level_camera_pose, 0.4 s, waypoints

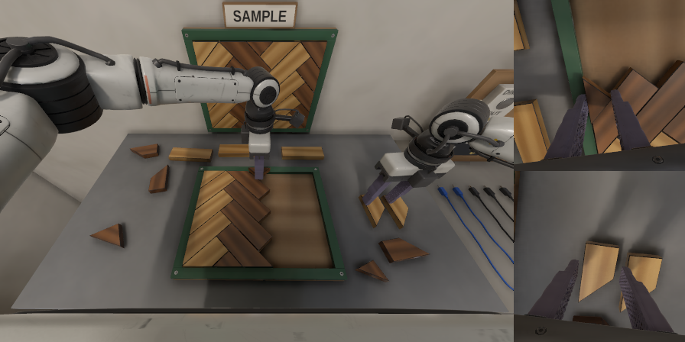R 341 451 259, 0 100 0, 100 0 8, 57. L 7 441 354, 0 100 -1, -2 -1 -100, 33. Base. Head 0 52. Camera 499, 0 78 62, 100 0 0
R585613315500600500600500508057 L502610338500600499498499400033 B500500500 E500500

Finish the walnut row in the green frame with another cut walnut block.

R585618315500600500600500509057 L501614339500600492499492400023
